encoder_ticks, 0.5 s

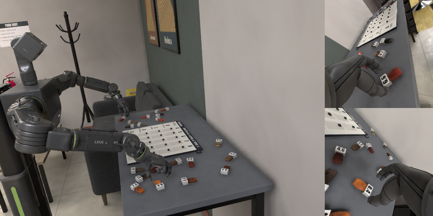R joints 101 72 -123 95 79 -32 19, 544 -391 46, 0 0 -100, 98 19 0, 52, tips 13 7 105, 20 72 106, 5 72 105, -8 34 55, -18 33 50. L joints 107 85 -133 82 136 -49 -79, 436 480 20, 0 0 -100, -63 78 0, 43, tips 13 -11 105, 20 -68 106, 5 -67 105, -8 -34 55, -18 -33 50. Torso joints 736. Base. Camera 472 -1252 602, 13 94 -31, 98 -17 -11
3201,2871,651,3132,2953,1688,2264,52,13,7,105,20,72,106,5,72,105,-8,34,55,-18,33,50,3271,3015,532,2984,3599,1485,1153,43,13,-11,105,20,-68,106,5,-67,105,-8,-34,55,-18,-33,50,736,0,0,2048

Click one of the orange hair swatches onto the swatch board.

3176,2858,648,3118,2939,1714,2279,52,13,7,105,20,71,106,5,72,105,-8,34,56,-18,33,50,3236,2998,529,2971,3636,1511,1117,28,13,-19,105,20,-58,106,5,-57,105,-8,-34,56,-18,-33,50,736,0,0,2048
